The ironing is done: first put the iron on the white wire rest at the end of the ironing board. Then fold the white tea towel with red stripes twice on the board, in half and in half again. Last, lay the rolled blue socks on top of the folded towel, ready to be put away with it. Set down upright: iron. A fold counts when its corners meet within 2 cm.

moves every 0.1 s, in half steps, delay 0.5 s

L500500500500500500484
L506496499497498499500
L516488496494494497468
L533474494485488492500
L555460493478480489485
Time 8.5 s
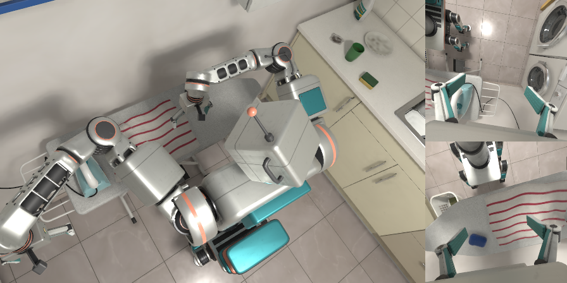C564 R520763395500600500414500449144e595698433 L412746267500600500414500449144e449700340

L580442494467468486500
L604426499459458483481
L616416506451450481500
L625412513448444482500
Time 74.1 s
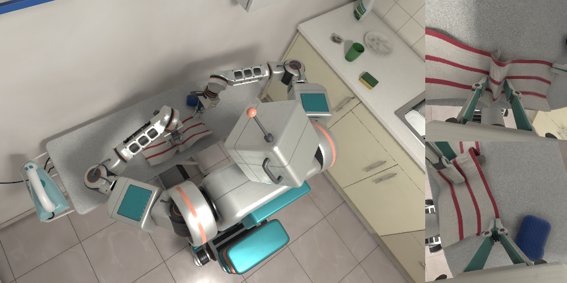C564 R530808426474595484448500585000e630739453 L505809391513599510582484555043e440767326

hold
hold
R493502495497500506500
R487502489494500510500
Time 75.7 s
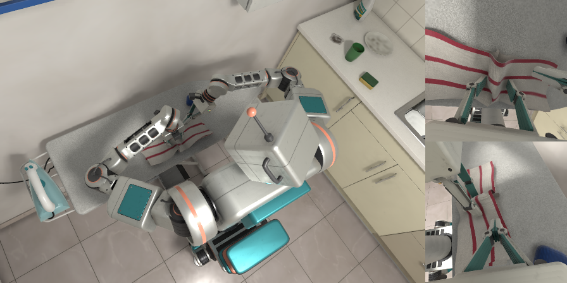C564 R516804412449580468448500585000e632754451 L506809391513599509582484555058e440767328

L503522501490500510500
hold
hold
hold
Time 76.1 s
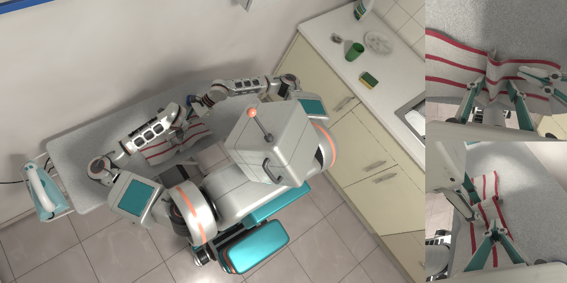C564 R513809409442573464448500585000e633761449 L507810392504600504583495556059e442761336

R500514500
hold
L499518498498500501495
R500518500 L500518500
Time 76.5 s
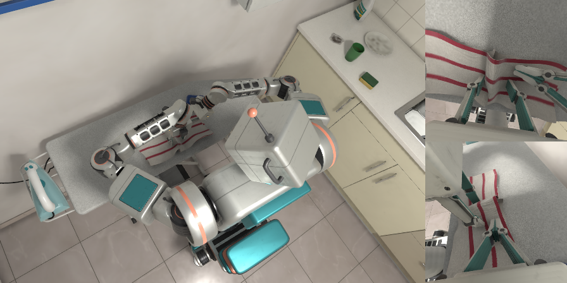C564 R513810409441573464448500585000e634763449 L508810393499600500583501556059e444758340

R500520500 L503518501498500501490e502498504
L506518503497500499490
L506518503497500499490
L509518504496500500490
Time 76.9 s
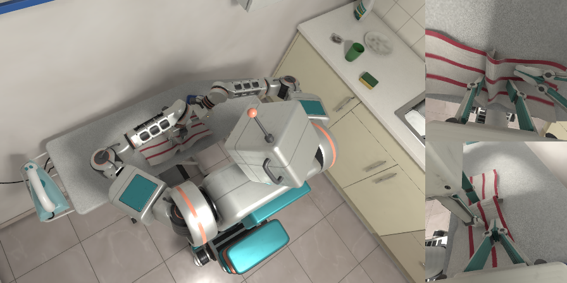C564 R513810409441573464448499585000e634763449 L508810393499600500583501556059e444758340

L510518506496500502490
L510518506
L507516505496500502497
hold
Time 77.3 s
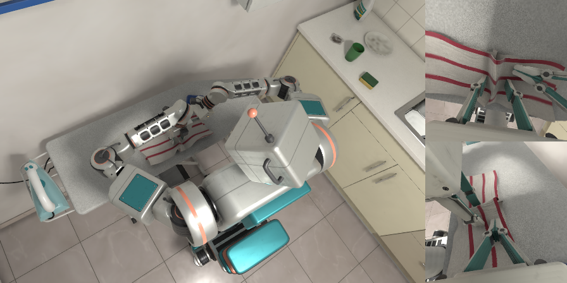C564 R513810409441572464448499585000e634763449 L509810393499600501583500556041e444757340

hold
hold
hold
hold
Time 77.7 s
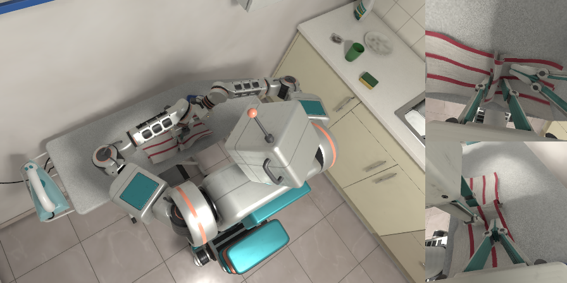C564 R513810409441572464448499585000e634763449 L510810394498600500583501556029e446757343

L499514498502500492497
L495510496507500487490
L493508495507500487500
L493508495505502488490
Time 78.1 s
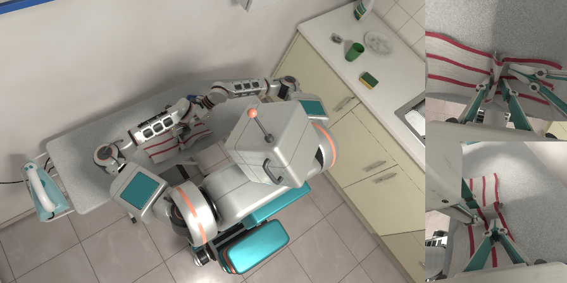C564 R513810409441572464448499585000e634763449 L511810395498600500583502556029e446757343

hold
L499510498500500496496
L503510501
L505508502496500502500
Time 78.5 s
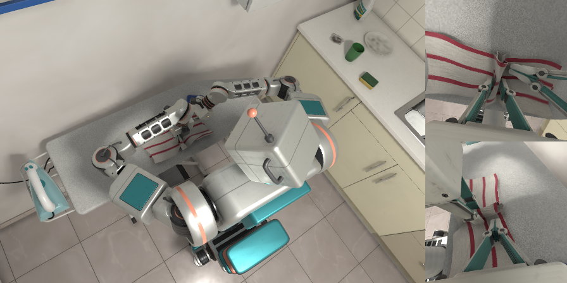C564 R513810409441572464448499585000e634763449 L510810394502600503583497556020e444759340

L506508503496500505500
L508508502
L506506503496500505500
L505506502496502505500
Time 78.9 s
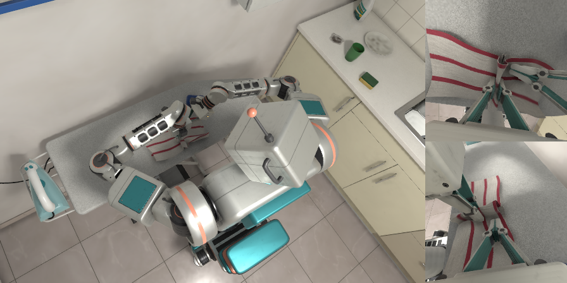C564 R513810409441572464448499585000e634763449 L510811394505600504583493556005e443760338

hold
hold
hold
R500504500 L503506501500500500500
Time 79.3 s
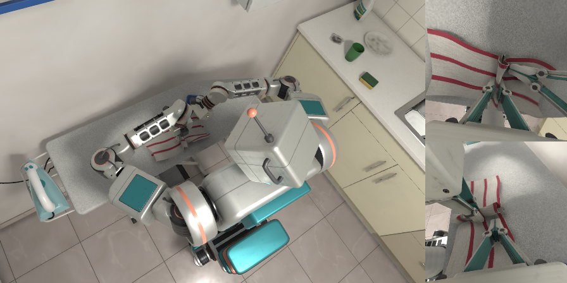C564 R513810409441572464448499585000e634763449 L511811395503600502583496556005e445759340

R505488504
R522468516500502496500
R542448532502504495500
R562432549504506491500
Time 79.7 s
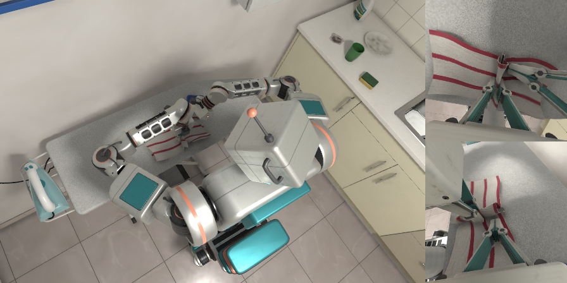C564 R513810409441573464448499585000e634763449 L511811395501600501583499555005e445758342

R577428559504506486510 L503504501
R584430569507508483500 L503492501
R590436579507510478523 L503474501501500497500
R592448589509514470500 L504448503503500496500
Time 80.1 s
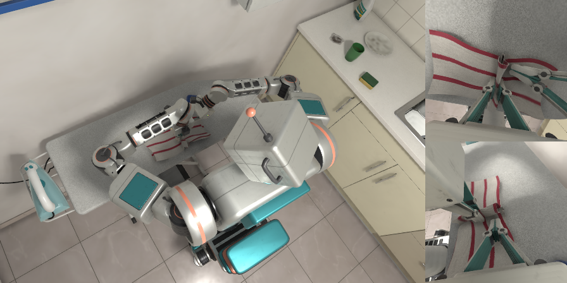C564 R516805412442574465449500586000e636760450 L511811395501600501583499556005e446758342

R596456596511518465522 L504424503503500494500
R597464602513520461500 L504410503505500493500
R599466606514522459516 L506406503505500493500
R599466606514522459500 L511404508505500493500
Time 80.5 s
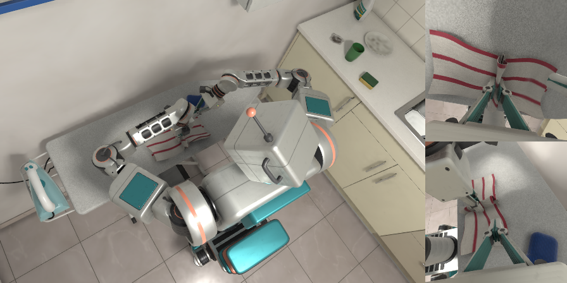C564 R528796421447579470452501588016e646750452 L511810395501600501583499556005e445757342

R599466606514522459516 L517406511504500491500e508460519
R599466606514522459500 L531410520504500491500e519462531
R599466606516520458515 L545416530504502491500e529466541
R596466605514520459500 L563428541503502494500e543466556
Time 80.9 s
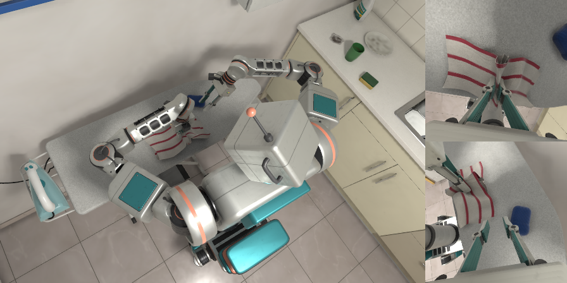C564 R543789436460589480462504592051e653737453 L512797395505600504583494556005e444751343

R591468599513520461506 L575440551503500494500
R575474582512518467500 L584452555503500494500
R558482562509514475500 L588456560503500494500
R536488538507508483500 L589458561505500493500
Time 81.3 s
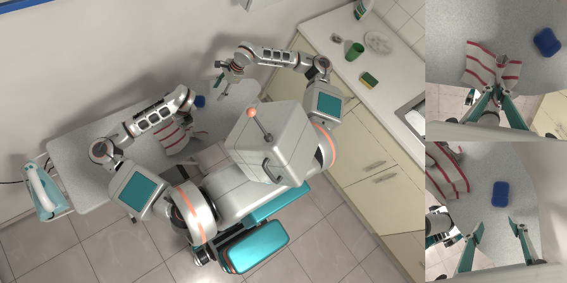C564 R560783455481598492475503597081e656726452 L517781399510599507583488555005e446745346

L589460561506500494500
L590462559506500494500
L586462556506500494500e577482552
R500502500 L573468547
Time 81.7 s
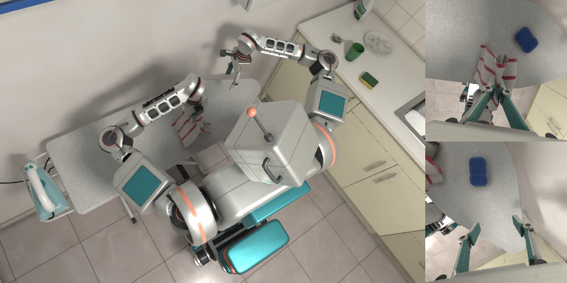C564 R571779467496600498484501599086e656717451 L528773406512599508583486555005e455740357

L556474538504500495500
L533484523503500496500
hold
L505498504
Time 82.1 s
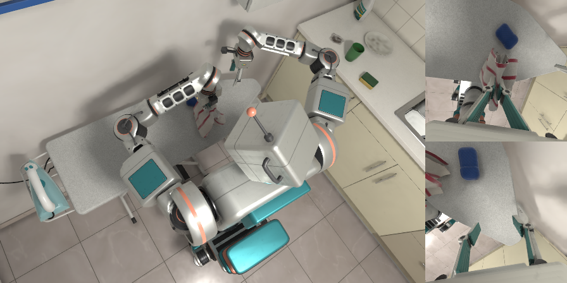C564 R573778469500600500486500599086e656715451 L542767416515598510582482554005e468735366

hold
hold
hold
hold
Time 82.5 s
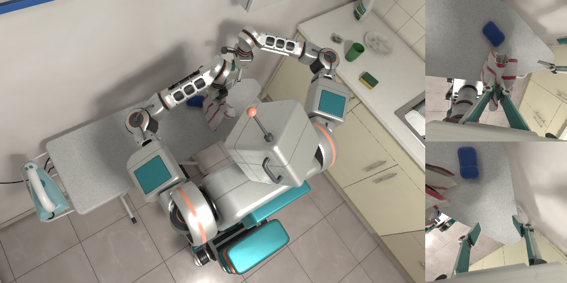C564 R573778469500600500486500599086e655715451 L549763421517598511582480554005e474733370

R500500500
hold
hold
hold
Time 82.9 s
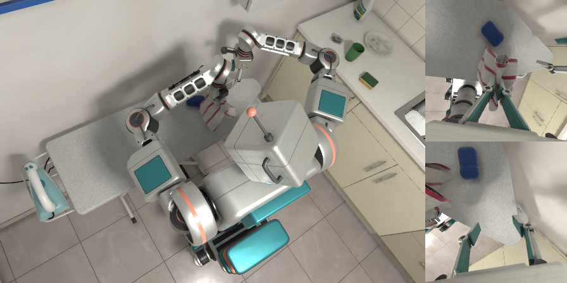C564 R573778469500600500486500599086e655715451 L550764421517598511582479554005e474734370

hold
hold
hold
hold
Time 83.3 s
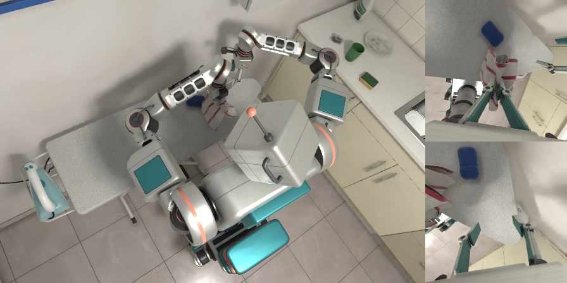C564 R573778469500600500486500599086e655715451 L550764421517598511582479554005e474734370

hold
hold
hold
hold
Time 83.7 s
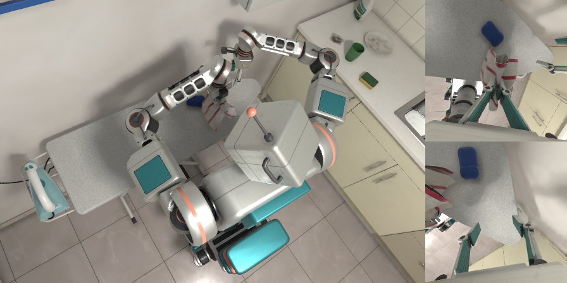C564 R573778469500600500486500599086e655715451 L550764421517598511582479554005e474734370

hold
hold
hold
hold
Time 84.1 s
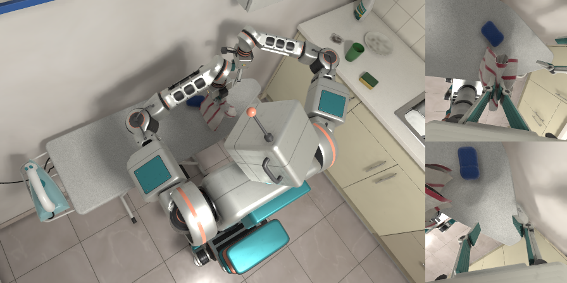C564 R573778469500600500486500599086e655715451 L550764421517598511582479554005e474734370

hold
hold
hold
hold
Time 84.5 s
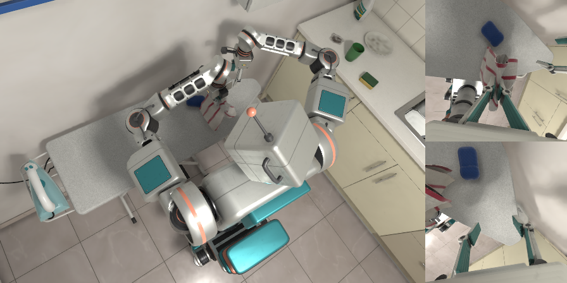C564 R573778469500600500486500599086e655715451 L550764421517598511582479554005e474734370

L489512492
L475526484502500499500
L457544471501500497500
L445556464503500496500
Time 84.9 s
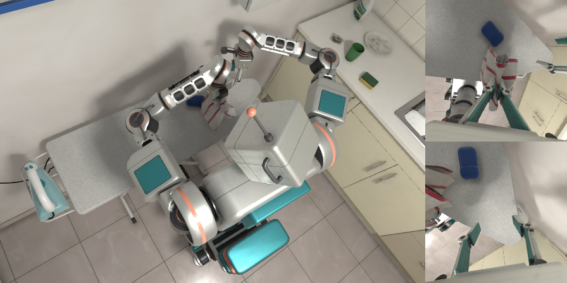C564 R573778469500600500486500599086e655715451 L550764421517598511582479554005e474734370

L437562459502500495500
L435564458503500496500
L431564455503500496500
L430566453503500496500
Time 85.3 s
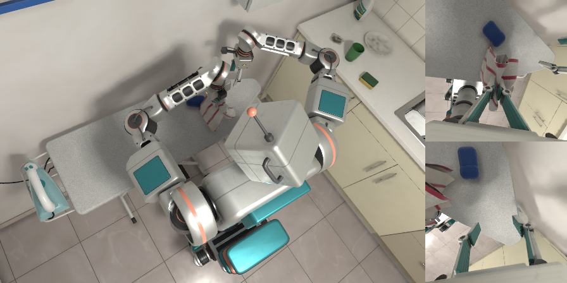C564 R573778469500600500486500599086e656715451 L546768418518598512582479554005e471737368

L426566451503500496500e434566422
L425566449502500495500
L424566450
L424566450501500497500
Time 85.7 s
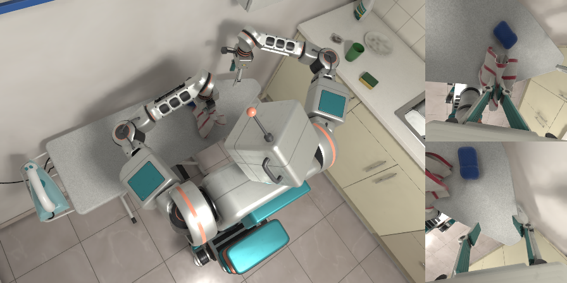C564 R573778469500600500486500599086e656715451 L535778411520597514581476553005e460746360

L424564450503500496500
L423564448503500496500
L422558446
L420552447501500497500
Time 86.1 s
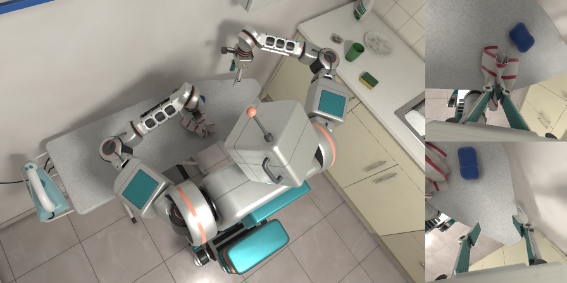C564 R573778469500600500486500599086e656715451 L523788404523596515580473553005e449757346

L420542447501500497500
L417532447503500496500
L416524445e467506386
L416518445501500497500
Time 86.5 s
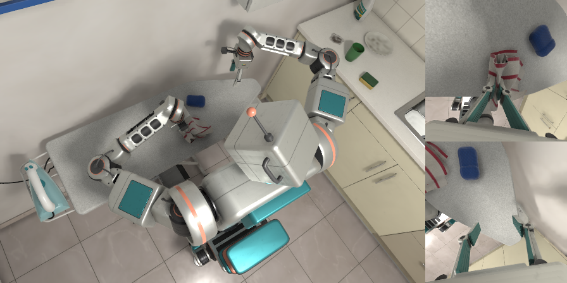C564 R573778469500600500486500599086e656715451 L513797396525596516580470553005e440764330

L418514444501500497500
L419512446
L427510453
L442508463502500499500
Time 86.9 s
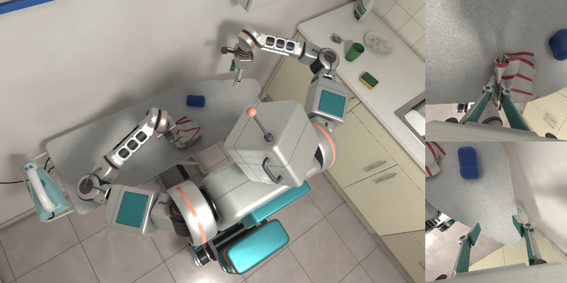C564 R573778469500600500486500599086e656715451 L498804387527595518579468552005e434766312

L465506476
hold
hold
hold
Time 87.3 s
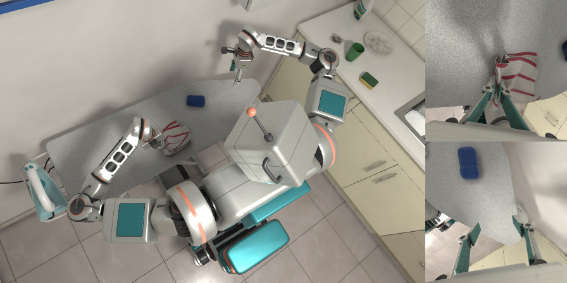C564 R573778469500600500486500599086e656715451 L487805379528594519579467552005e430764295

hold
L494500497496500502516
L487500493496500505540
L481498490490500512500
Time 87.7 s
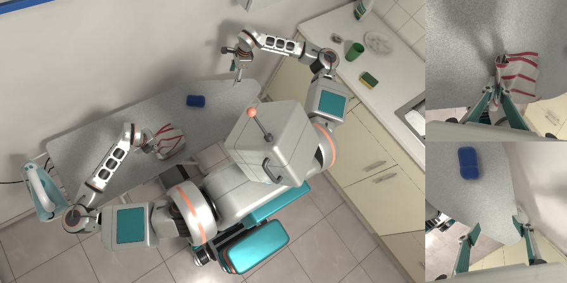C564 R573778469500600500486500599086e656715451 L482806376528594519578466552005e430763289

L476496485489500517540
L472494481487500523534
L467494477485500524514
L461492473485500524500
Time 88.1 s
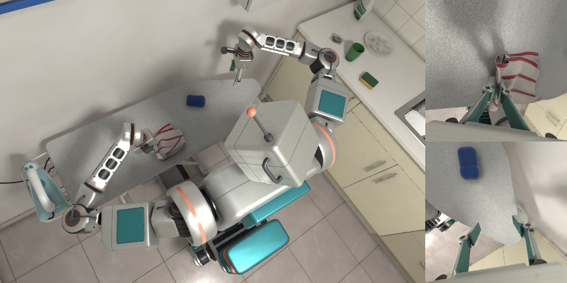C564 R573778469500600500486500599086e655715451 L481806376527595518579468552013e430762289

L455490470484500522500
L452484469487500518500
L455476470488500516500
L463456477490500512500
